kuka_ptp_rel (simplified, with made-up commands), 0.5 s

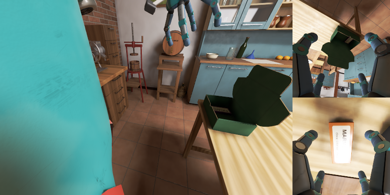R joints 12 82 -49 72 95 -52 -23, 291 -659 840, 0 1 -100, 98 20 0, 115, tips 0 -64 123, 64 0 123, 0 64 123, -63 0 123. L joints 44 83 -22 131 87 -82 -2, 410 309 1193, 43 -20 -88, -42 82 -38, 114, tips 0 64 123, 64 0 123, 0 -64 123, -64 0 123. Torso joints 574. Base. Head 60 33. Camera 120 77 1189, 43 73 -54, 86 -51 0

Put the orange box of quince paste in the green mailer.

R: PTP_REL {A1 1.47, A2 -9.08, A3 -0.98, A4 -11.16, A5 -1.72, A6 1.65, A7 -4.91}
L: PTP_REL {A1 -0.05, A2 0.06, A3 0.05, A4 0.07, A5 0.02, A6 0.04, A7 0.03}
L: GRIP(114.3)
